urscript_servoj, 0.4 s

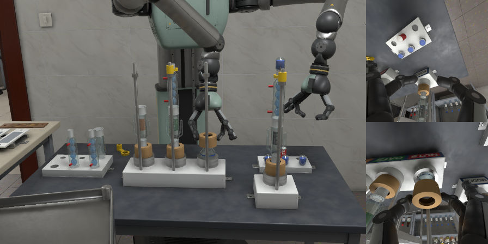R joints 101 -5 -129 112 -62 -19 132, 435 -17 157, 33 -10 -94, 30 95 0, 54, tips 0 -37 145, 23 78 145, 0 34 147, -23 87 142. L joints 104 66 -124 112 -54 0 -9, 488 320 203, 14 -21 -97, 80 60 -1, 35, tips 0 27 129, 23 -100 131, 0 -25 130, -23 -102 129. Torso joints 794. Base. Camera 1655 -339 611, -93 18 -31, 20 98 -3
servoj([1.7695, -0.0842, -2.2480, 1.9584, -1.0830, -0.3255, 2.3032]) # right
rq_move(146) # right
set_thumb([0.000, -0.037, 0.145]) # right
set_index([0.023, 0.078, 0.145]) # right
set_middle([0.000, 0.034, 0.147]) # right
set_ring([-0.023, 0.087, 0.142]) # right
servoj([1.8075, 1.1535, -2.1557, 1.9558, -0.9494, 0.0047, -0.1622]) # left
rq_move(184) # left
set_thumb([0.000, 0.027, 0.129]) # left
set_index([0.023, -0.100, 0.131]) # left
set_middle([0.000, -0.025, 0.130]) # left
set_ring([-0.023, -0.102, 0.129]) # left
set_torso([0.794])
set_base([0.000, 0.000, 0.0000])

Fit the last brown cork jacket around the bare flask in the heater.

servoj([1.7388, -0.0852, -2.2690, 1.9334, -1.0684, -0.3479, 2.2849]) # right
rq_move(176) # right
set_thumb([0.000, -0.030, 0.144]) # right
set_index([0.023, 0.077, 0.145]) # right
set_middle([0.000, 0.023, 0.145]) # right
set_index([0.023, -0.104, 0.128]) # left
set_middle([0.000, -0.026, 0.131]) # left
set_base([0.000, 0.000, 0.0005])
